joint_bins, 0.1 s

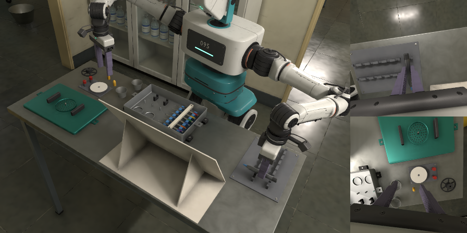R joints 131 51 -120 97 -65 91 -134, 456 -293 986, 0 0 -100, -12 -99 0, 70. L joints 95 87 -83 104 -87 101 -61, 374 481 905, 0 0 -100, 98 20 0, 13. Torso joints 275. Base. Camera 1078 686 1714, -56 -50 -66, -70 72 5

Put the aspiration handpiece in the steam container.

128 128 128 128 128 128 128 139 137 123 125 136 134 133 141 0 128 128 128 128
